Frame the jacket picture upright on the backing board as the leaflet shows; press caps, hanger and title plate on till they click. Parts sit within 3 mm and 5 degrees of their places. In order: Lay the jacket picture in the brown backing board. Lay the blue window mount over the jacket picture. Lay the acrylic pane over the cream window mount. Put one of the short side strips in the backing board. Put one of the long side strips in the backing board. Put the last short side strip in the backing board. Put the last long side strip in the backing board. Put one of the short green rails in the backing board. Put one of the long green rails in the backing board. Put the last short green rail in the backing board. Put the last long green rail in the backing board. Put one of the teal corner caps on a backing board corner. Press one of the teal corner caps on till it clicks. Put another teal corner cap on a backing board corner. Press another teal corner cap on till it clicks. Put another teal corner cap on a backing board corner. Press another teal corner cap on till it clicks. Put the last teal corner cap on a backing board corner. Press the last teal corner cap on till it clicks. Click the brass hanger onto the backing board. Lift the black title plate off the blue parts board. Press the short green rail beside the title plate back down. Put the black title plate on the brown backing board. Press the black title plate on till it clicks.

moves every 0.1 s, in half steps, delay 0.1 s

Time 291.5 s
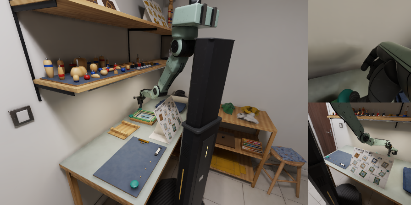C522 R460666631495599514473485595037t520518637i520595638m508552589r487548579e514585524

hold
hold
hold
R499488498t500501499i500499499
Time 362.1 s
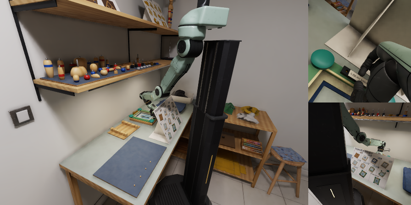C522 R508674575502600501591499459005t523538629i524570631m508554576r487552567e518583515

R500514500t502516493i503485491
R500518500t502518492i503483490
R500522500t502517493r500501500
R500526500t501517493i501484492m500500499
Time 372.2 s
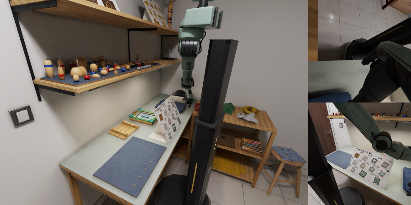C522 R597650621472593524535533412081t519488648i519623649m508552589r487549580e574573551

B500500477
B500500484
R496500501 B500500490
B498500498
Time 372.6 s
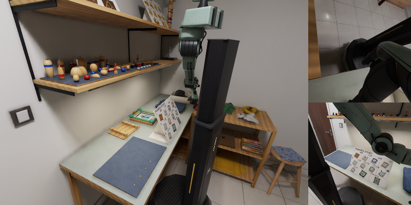C522 R608650619474593526528533410081t519488648i519623649m508552589r487549580e580573551

B491500509
B480499524
B468499537
R503496493 B459498545
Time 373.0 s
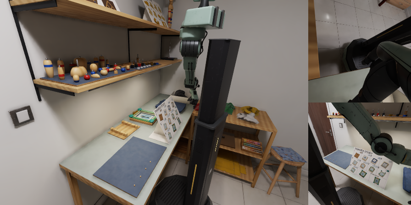C522 R606650617474593525531532411081t519488648i519623649m508552589r487549580e580572548

R503496495 B454498552
B451497555
B453498553
B458498546
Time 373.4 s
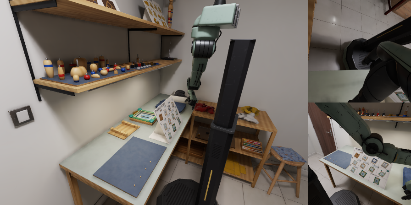C522 R598650608470593521544533417081t519488648i519623649m508552589r487549580e583573536

B466499538
B477499526
B489500512
R498502502
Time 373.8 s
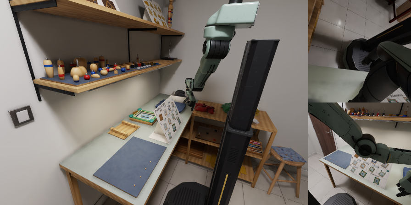C522 R594649601468593517554533422081t519488648i519623649m508552589r487549580e587573528

hold
hold
hold
hold
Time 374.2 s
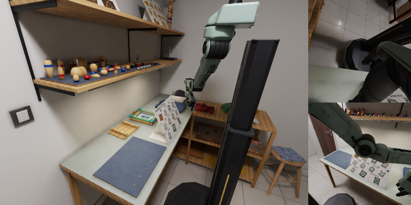C522 R593650601468593517554533422081t519488648i519623649m508552589r487549580e587573528

E505500
E523501
E552502
E585504
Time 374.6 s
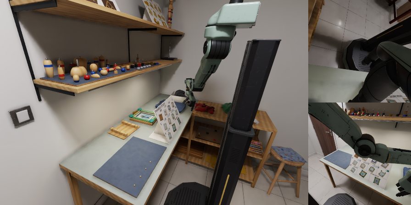C522 R594650601468593517554533423081t519488648i519623649m508552589r487549580e587573528

E613505
E634506
E643506
E640506
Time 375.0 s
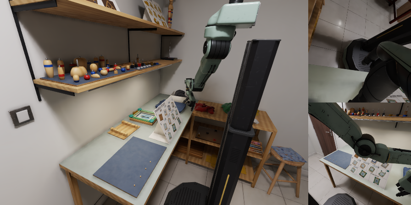C522 R594650601468593517554533423081t519488648i519623649m508552589r487549580e587573528

E625506
E599505
E565503
hold
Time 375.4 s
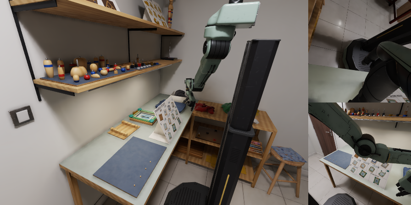C522 R594650601468593517554533423081t519488648i519623649m508552589r487549580e587573528

hold
hold
hold
hold
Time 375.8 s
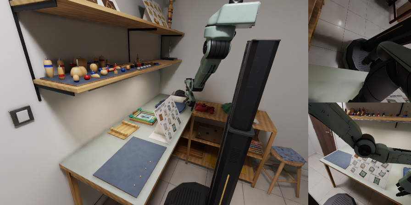C522 R594650601468593517554533423081t519488648i519623649m508552589r487549580e587573528

hold
R498500501
R489496504500498500500
R478490510502496499500
R465486515504492499500
R452482519504490501500
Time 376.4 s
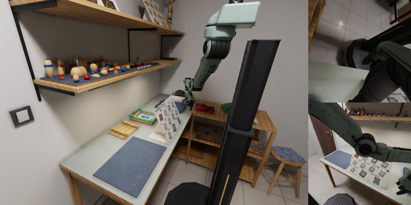C522 R590648602468593517556533424081t519488648i519623649m508552589r487549580e586572528

R439478526504488501500
R428476530504486501500
R416474532506482500500
R406470535507480502500
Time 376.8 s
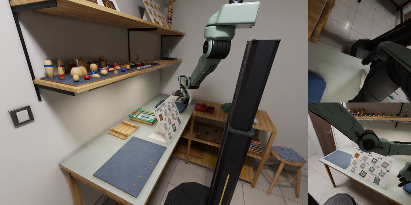C522 R576644608466593517563536431081t519488648i519623649m508552589r487549580e579569531

R399470532507480502500
R396472531510480503500
R395476527510480503500
R393480521508478504500
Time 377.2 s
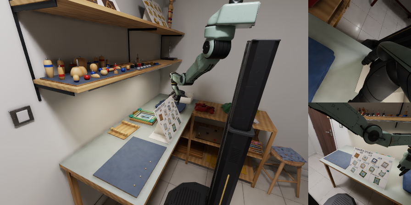C522 R553638615462591517573540445081t519488648i519623649m508552589r487549580e568562535

R391488509506478506500
R390496495506480506500
R393504474506482504500
R400512457502482506500
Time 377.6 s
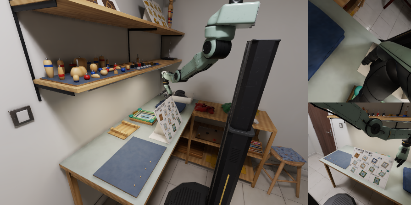C522 R528635616457589514579545459081t519488648i519623649m508552589r487549580e556556536

R409512441498480505500
R414508431495480504500
R425508421495478504500
R441514413493478505500
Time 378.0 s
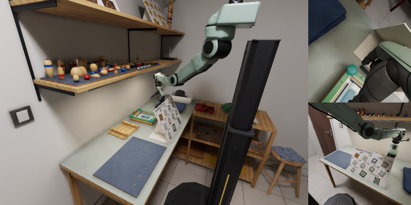C522 R508638601453588506583547470081t519488648i519623649m508552589r487549580e548563528

R461526410493478505500
R477534413495478504500
R491542420495480504500
R499544432495484504500
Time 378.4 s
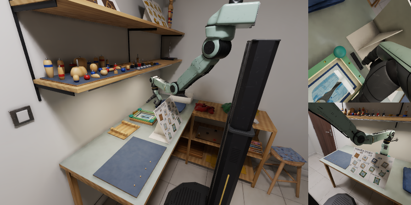C522 R500643581451587495586548483081t519488648i519623649m508552589r487549580e547576514

R501544444497486503500
R502542457499490503500
R502540470499492503500
R503536478
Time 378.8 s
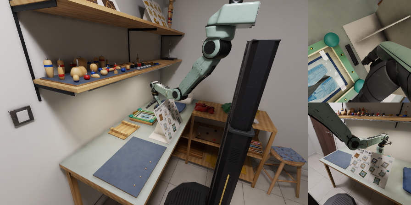C522 R500653569450586489586549490081t519488648i519623649m508552589r487549580e550584504

R502528489499498503500
R502522495
R501512497
hold
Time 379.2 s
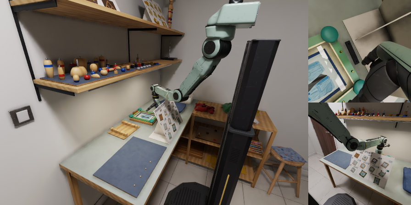C522 R501659567449585487586550491081t519488648i519623649m508552589r487549580e552586502

hold
hold
R498514501501498497500
R498530501501498496500
R498536501501500496500
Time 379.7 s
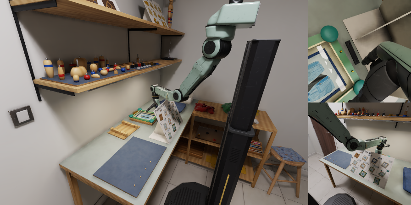C522 R501660567450585487586550492081t519488648i519623649m508552589r487549580e551586502

R499536503501500496500
R498532501
R500524500501500497500
R502516499
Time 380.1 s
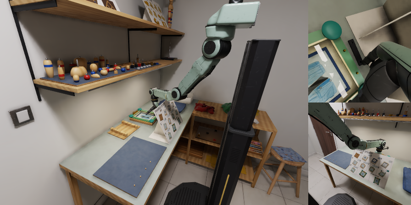C522 R500668567452587487588547492081t519488648i519623649m508552589r487549580e549583504

R500510500
R500508500
R500506500
Ri501501500
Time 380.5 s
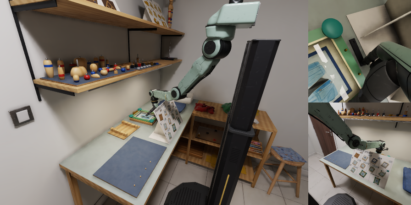C522 R501671567453587487588547493080t519488648i519623649m508552589r487549580e548583505

hold
Ri501502500
hold
Ri502502499
Ri502503499
hold
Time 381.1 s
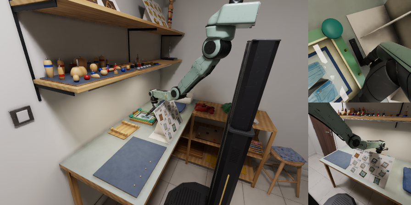C522 R501671567454588487589546493080t519488648i519622649m508552589r487549580e548582505

Ri501505499
hold
Ri501505498
R499504498
R498506494
